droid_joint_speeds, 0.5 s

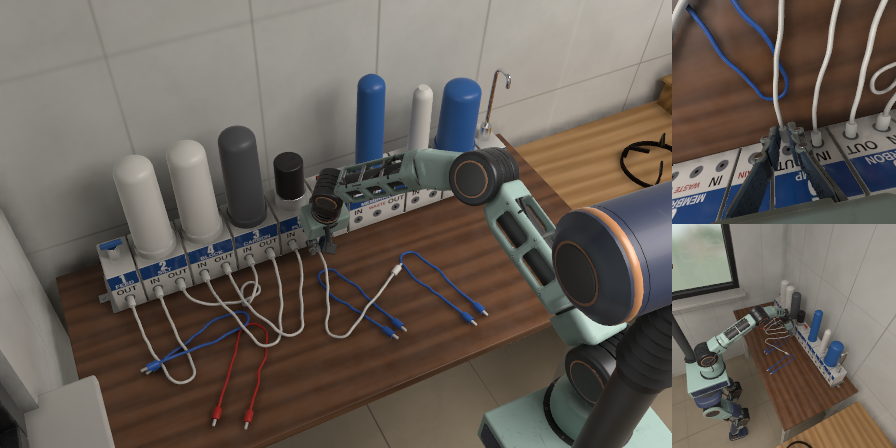R joints -6 63 28 70 -49 41 50, 693 230 53, 31 0 -95, -2 100 0, 15. Torso joints 408. Base. Camera -316 605 1298, 62 -26 -74, -39 -92 -1

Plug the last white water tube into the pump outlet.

[0.00, 0.00, 0.00, -0.01, 0.00, 0.00, -0.01, 1.00, 0.000, 0.000, 0.000, 0.000]
